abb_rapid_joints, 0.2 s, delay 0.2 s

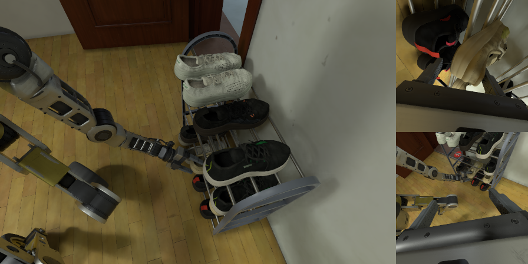R joints 57 42 -38 123 -76 79 -17, 346 -41 781, -7 77 -63, 100 3 -7, 110. L joints 8 10 57 19 -62 40 -43, 356 451 216, 85 24 -48, 37 39 85, 81. Torso joints 103. Camera 514 117 1108, -23 48 -85, 88 48 4
T_ROB_R: MoveAbsJ [57.0,41.6,-37.8,122.7,-75.8,79.5,-17.0], vmax, fine, tool0;
T_ROB_R: g_MoveTo 110.0;
T_ROB_L: MoveAbsJ [8.2,10.0,56.9,18.9,-62.2,40.2,-43.1], vmax, fine, tool0;
T_ROB_L: g_MoveTo 80.6;
Set_torso [103.3];

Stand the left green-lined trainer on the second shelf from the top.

T_ROB_L: MoveAbsJ [-9.7,6.1,34.7,53.9,-78.3,23.6,4.8], vmax, fine, tool0;
T_ROB_L: g_MoveTo 80.4;
